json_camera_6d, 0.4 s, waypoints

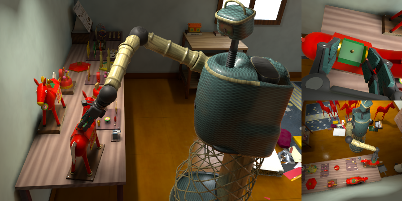R -346 117 1406, -60 64 48, 8 -55 83, 60. Base. Camera 1153, 4 -84 -54
{"arm": {"position": [-0.346, 0.117, 1.406], "rotation": [-0.793, -0.542, -0.277, 0.083, -0.547, 0.833], "gripper": 0.060}, "base": [0.000, 0.000, 0.000]}

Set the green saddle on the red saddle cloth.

{"arm": {"position": [-0.347, 0.124, 1.411], "rotation": [-0.796, -0.540, -0.275, 0.074, -0.537, 0.840], "gripper": 0.058}, "base": [0.000, 0.000, 0.000]}
